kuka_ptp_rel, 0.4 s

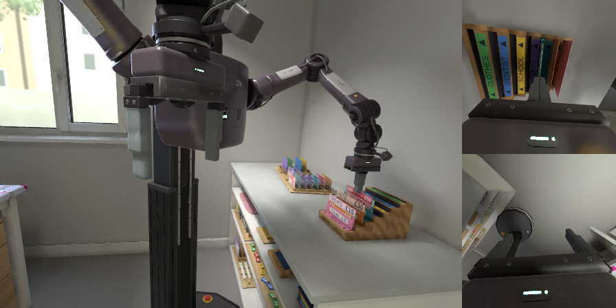R joints 18 135 -9 130 -68 41 127, 318 -383 1134, 0 0 -100, 0 -100 0, 110. L joints -53 138 23 98 -48 21 90, 490 342 933, -1 2 -100, -75 -67 0, 0. Torso joints 760. Base. Camera 523 -589 1198, -53 83 -19, 84 55 4

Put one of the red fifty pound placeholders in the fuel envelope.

L: GRIP(20.0)
